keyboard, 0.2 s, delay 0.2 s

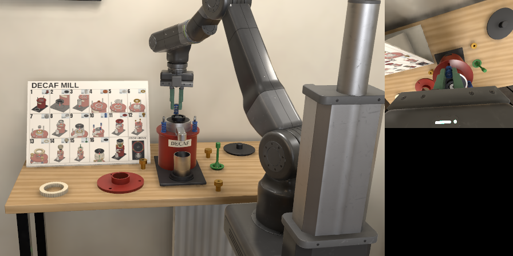R -41 448 1587, 0 100 0, 100 0 -1, 16. Base. Camera 652, 1 32 95, 100 -3 0

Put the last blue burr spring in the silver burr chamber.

> a1 f12 x5
